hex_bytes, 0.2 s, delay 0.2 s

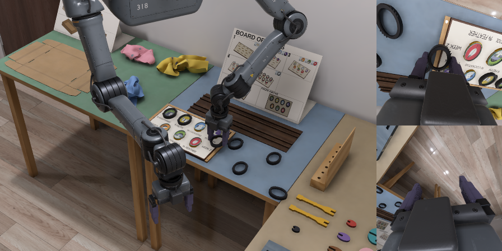R -49 1114 972, 0 100 0, -90 0 -43, 94. L 115 1302 1508, 0 100 0, -85 0 53, 53. Base. Camera 1361, 0 63 77, 100 0 0

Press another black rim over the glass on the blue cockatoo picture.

8008008008008008000006D89F98288007F88308E6800800800
